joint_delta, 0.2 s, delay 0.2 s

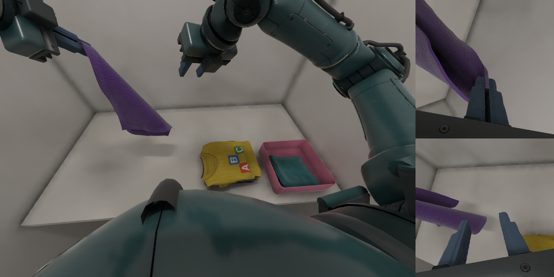R joints 91 38 -64 119 71 -85 69, 477 -67 1167, 59 34 -73, 23 -94 -24, 40. L joints 158 40 -147 108 -58 30 131, 539 175 1220, 66 -37 -66, 73 7 68, 3. Torso joints 411. Base. Head -14 50. Camera 104 -19 1334, 62 -16 -77, -24 -97 0

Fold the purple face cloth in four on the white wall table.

R420566478614397615435500 L530519502521441553520497 B500500500
